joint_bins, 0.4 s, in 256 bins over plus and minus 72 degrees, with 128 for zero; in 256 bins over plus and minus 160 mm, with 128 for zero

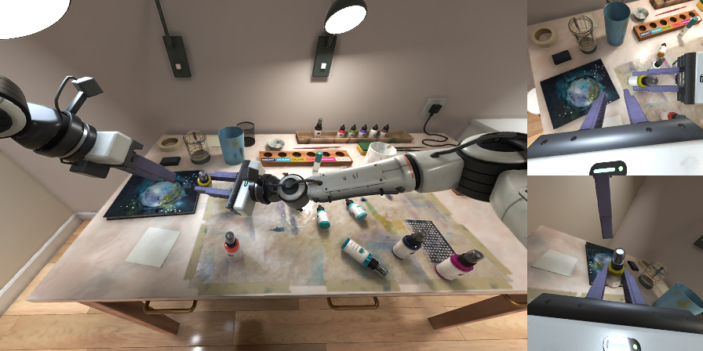R joints 89 23 -112 103 -28 -16 -83, 508 151 118, 40 88 -26, 89 -30 34, 32. L joints 62 61 -39 123 78 -90 -141, 481 236 172, 47 -24 -85, -26 -96 13, 40. Torso joints 264. Base. Head -2 42. Camera 154 -3 460, 74 -3 -67, -3 -100 0

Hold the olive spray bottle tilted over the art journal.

148 94 109 120 170 98 117 48 128 128 129 128 128 127 128 80 127 128 128 128 128 128
